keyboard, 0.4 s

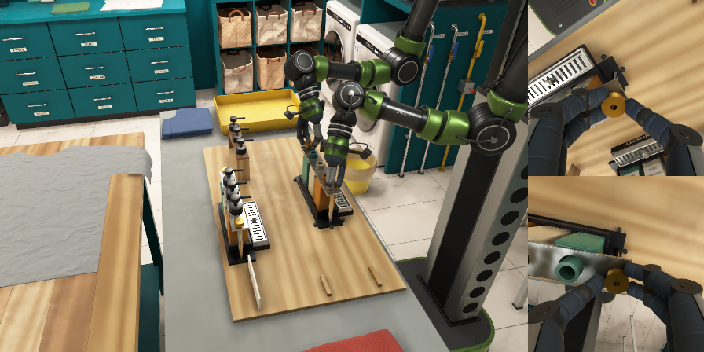R 131 681 1114, 0 100 0, -48 0 88, 21, tips 0 -20 146, 12 17 146, -12 17 146. L 177 680 894, 0 100 0, -39 0 -92, 16, tips 0 16 145, 12 -17 146, -12 -16 146. Base. Camera 835, -1 59 81, 100 1 0

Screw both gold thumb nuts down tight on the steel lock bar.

R> a1 e45 x21 thumb 0 27 -15 index 0 -19 -9 middle 0 -18 -8 L> r1 w1 e33 x15 thumb 0 3 2 index 0 -2 0 middle 0 -2 1
